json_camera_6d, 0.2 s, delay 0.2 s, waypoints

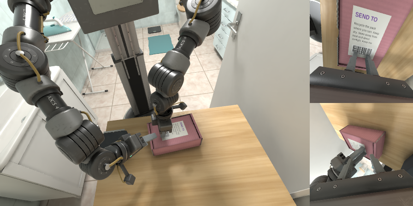R -23 141 546, 62 -8 78, -59 61 53, 50. L 31 125 631, 0 68 73, 18 72 -67, 26. Base. Camera 645, -12 -64 -76
{"right": {"position": [-0.023, 0.141, 0.546], "rotation": [0.517, 0.788, -0.334, -0.588, 0.610, 0.531], "gripper": 0.050}, "left": {"position": [0.031, 0.125, 0.631], "rotation": [0.984, -0.131, 0.120, 0.177, 0.719, -0.672], "gripper": 0.026}, "base": [0.000, 0.000, 0.000]}

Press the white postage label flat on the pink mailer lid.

{"right": {"position": [-0.023, 0.143, 0.545], "rotation": [0.529, 0.782, -0.330, -0.586, 0.618, 0.524], "gripper": 0.050}, "left": {"position": [0.044, 0.104, 0.609], "rotation": [0.984, -0.128, 0.124, 0.178, 0.721, -0.670], "gripper": 0.035}, "base": [0.000, 0.000, 0.000]}
